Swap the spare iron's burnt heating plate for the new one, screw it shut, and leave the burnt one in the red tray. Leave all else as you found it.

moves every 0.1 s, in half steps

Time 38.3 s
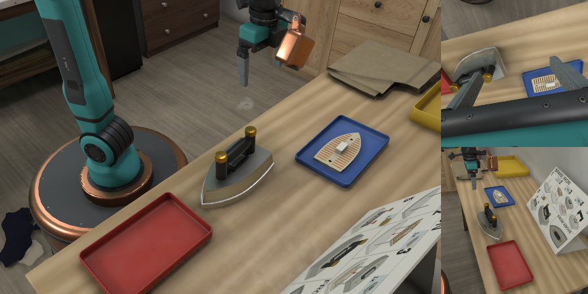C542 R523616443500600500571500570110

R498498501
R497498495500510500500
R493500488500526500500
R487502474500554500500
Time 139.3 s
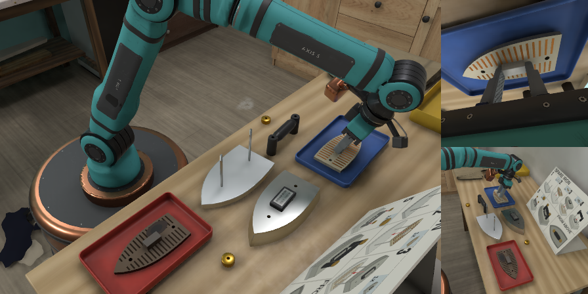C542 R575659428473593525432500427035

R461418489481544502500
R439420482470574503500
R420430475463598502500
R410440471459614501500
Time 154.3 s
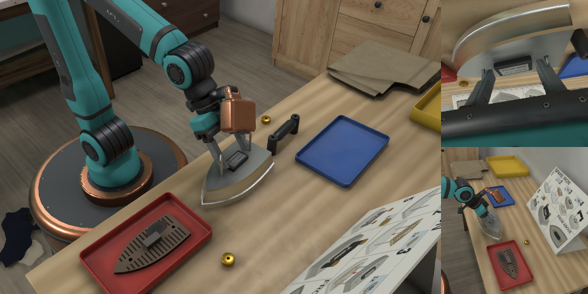C542 R508650407542584466563500578068

R472442559488474509500
R486454587475448521500
R506476606462424530472
R534494611454408539500
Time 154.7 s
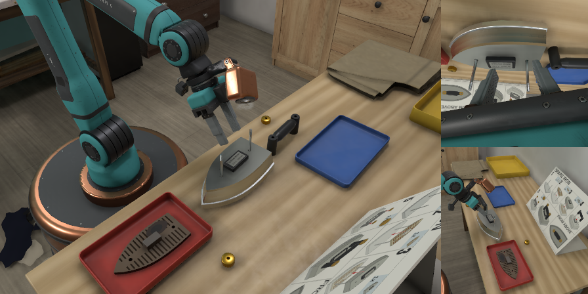C542 R506643420542584465539518590047

R556506603449400542500
R582508591449396544500
R601508579449394544500
R617508570449396542500
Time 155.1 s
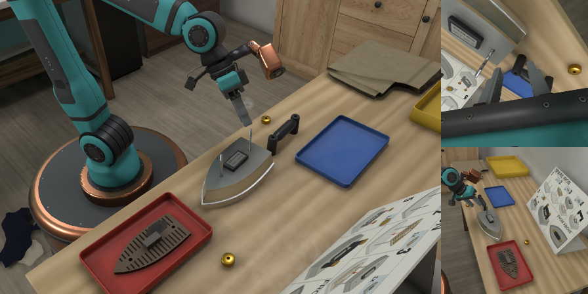C542 R517644434542584465482546587040

R621510563452400540500
R605508551459416534500
R581506539469434526500
R552502524482458516500
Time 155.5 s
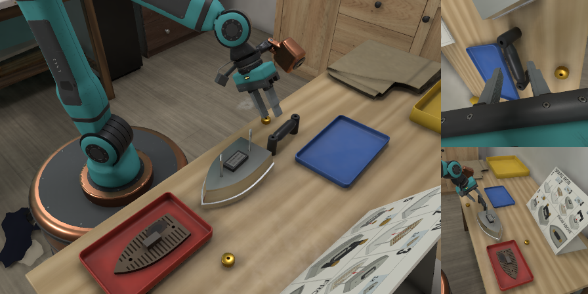C542 R532645441542584465443554561040

hold
hold
hold
hold
hold
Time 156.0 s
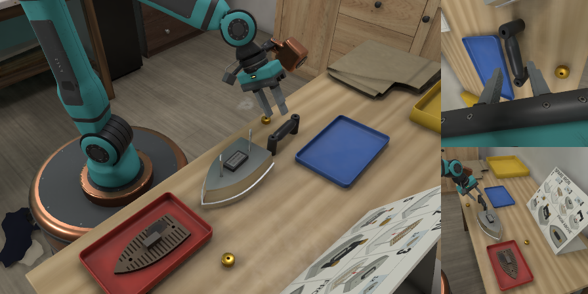C542 R535645442542584466435554553040

R505516495
R513534489
R523554481
R528560476
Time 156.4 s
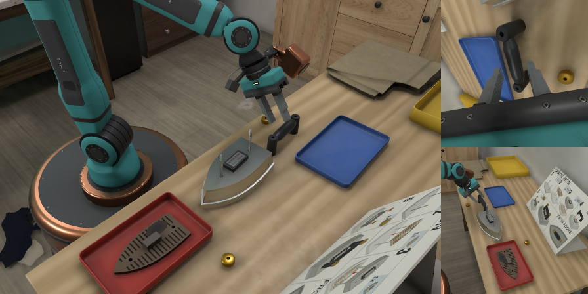C542 R538651441542584466435554553040

R525554479
R520540484
R510522492
hold
